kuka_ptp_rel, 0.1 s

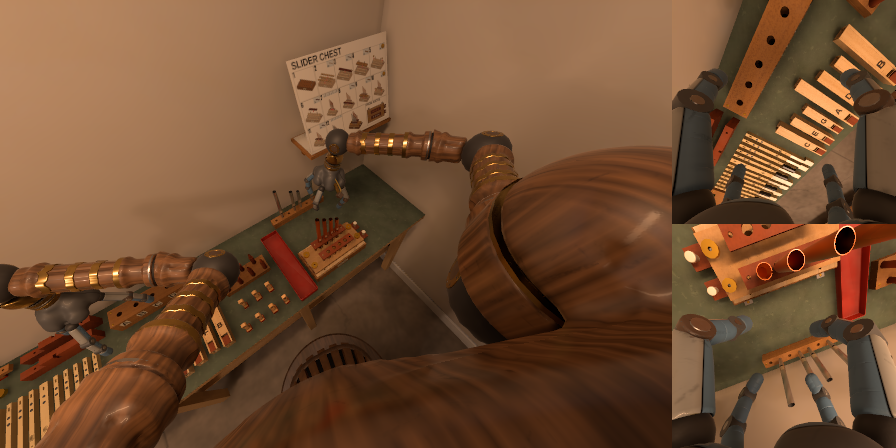R joints 56 76 -103 101 76 -69 8, 688 -250 982, 9 18 -98, 76 62 19, 115, tips 0 -72 179, 61 0 179, 0 63 179, -61 0 179. L joints -22 50 84 107 -52 -105 12, 537 541 980, 0 0 -100, 0 -100 0, 195, tips 0 110 179, 110 0 179, 0 -110 179, -110 0 179. Torso joints 484. Base. Head -25 56. Camera 102 -31 1716, 50 -24 -83, -42 -91 0

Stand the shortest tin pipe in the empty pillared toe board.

R: PTP_REL {A1 -2.79, A2 0.24, A3 -0.31, A4 -0.92, A5 -2.06, A6 -0.01, A7 0.86}
R: GRIP(94.7)
R: SET_thumb({thumb_x 0.0, thumb_y 5.0, thumb_z 0.0})
R: SET_index({index_x -4.4, index_y 0.0, index_z 0.0})
R: SET_middle({middle_x 0.0, middle_y -4.7, middle_z 0.0})
R: SET_ring({ring_x 4.4, ring_y 0.0, ring_z 0.0})
L: PTP_REL {A1 0.05, A2 0.09, A3 -0.13, A4 0.08, A5 -0.13, A6 -0.14, A7 -0.07}
SET_torso({t1 -1.7})
